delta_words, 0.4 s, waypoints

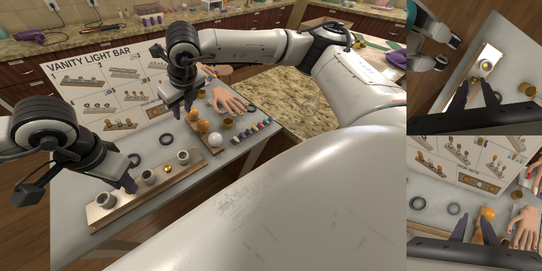R -75 356 387, -14 94 31, 73 -11 67, 37. L -216 407 141, 0 100 1, -97 -1 25, 37. Base. Head -32 52. Camera 1334, 0 78 62, 100 0 0

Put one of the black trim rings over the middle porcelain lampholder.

R left 74 down 68 near 31 tipnear 3 ccw 1 tipleft 6 open 47 L left 40 up 38 away 10 tipaway 4 ccw 23 tipleft 3 B500500500
